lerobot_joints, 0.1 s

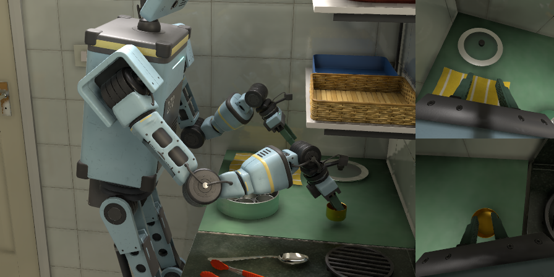R joints 47 15 -34 80 28 -72 9, 606 -142 64, 51 20 -83, 37 -93 0, 29. L joints 19 13 -12 124 5 -94 16, 468 235 127, 65 0 -76, -1 -100 -1, 50. Torso joints 515. Base. Camera 448 -1651 811, -14 93 -34, 99 15 0
{"right_j1.pos": 47.0, "right_j2.pos": 15.4, "right_j3.pos": -34.3, "right_j4.pos": 80.0, "right_j5.pos": 28.0, "right_j6.pos": -72.4, "right_j7.pos": 9.0, "right_grip.pos": 26, "left_j1.pos": 19.4, "left_j2.pos": 12.9, "left_j3.pos": -11.5, "left_j4.pos": 124.4, "left_j5.pos": 5.3, "left_j6.pos": -93.5, "left_j7.pos": 16.1, "left_grip.pos": 46, "t1.pos": 515.2, "forward.pos": 0.0, "left.pos": 0.0, "turn_left.pos": 0.0}

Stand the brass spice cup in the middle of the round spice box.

{"right_j1.pos": 43.6, "right_j2.pos": 18.4, "right_j3.pos": -34.6, "right_j4.pos": 92.4, "right_j5.pos": 30.5, "right_j6.pos": -78.3, "right_j7.pos": 8.7, "right_grip.pos": 34, "left_j1.pos": 19.4, "left_j2.pos": 12.9, "left_j3.pos": -11.5, "left_j4.pos": 124.4, "left_j5.pos": 5.3, "left_j6.pos": -93.5, "left_j7.pos": 16.1, "left_grip.pos": 46, "t1.pos": 515.2, "forward.pos": 0.0, "left.pos": 0.0, "turn_left.pos": 0.0}
